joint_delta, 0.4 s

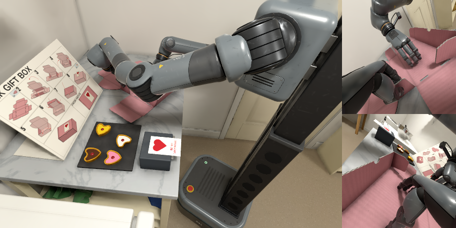R joints 23 14 -30 88 55 -75 -55, 522 -10 16, 3 4 -100, 3 100 4, 96, tips 17 -14 121, 28 97 126, 6 107 125, -18 106 121. L joints 50 31 -46 61 91 -71 -71, 626 116 53, 1 -1 -100, 5 100 -1, 0, tips 17 -40 121, 24 -53 123, 6 -54 123, -13 -54 122. Torso joints 735. Base. Camera 33 660 646, 35 -61 -71, -84 -55 6

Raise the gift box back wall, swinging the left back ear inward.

R504499490465491503493488t500506501i499494501m500479502r500500500 L508491499479501497493500t504477489i499515493m500509497r500504498 T499 B500500500
